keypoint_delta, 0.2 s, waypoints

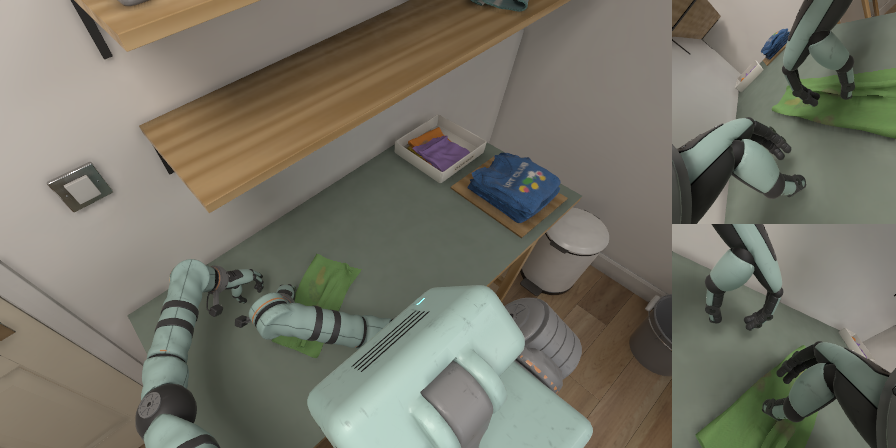R -184 877 431, -5 100 2, 13 -1 99, 33, tips 12 17 105, 18 62 105, 4 62 105. L -280 877 476, 5 100 -4, -72 1 -69, 32, tips 13 -17 104, 18 -62 105, 3 -62 105. Base. Camera 1720, -5 78 62, 100 7 0

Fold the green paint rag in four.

R506500505498500494499501503t500500500i500500500m500500500 L507499505494501495501501502t500500500i500500500m500500500 B501457501
